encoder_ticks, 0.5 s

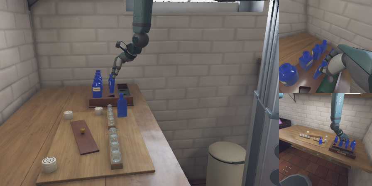R joints 24 80 94 -38 39, 592 -199 926, 36 26 -90, 58 -81 0, 5, tips 15 32 125, 15 61 126, 7 44 72. Torso joints 947. Camera 145 840 1159, 28 -92 -28, -96 -29 0
2320,2954,3119,1616,2495,5,15,32,125,15,61,126,7,44,72,947

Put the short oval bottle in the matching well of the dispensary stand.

2316,2966,3104,1619,2493,2,15,34,124,16,59,126,7,44,72,947
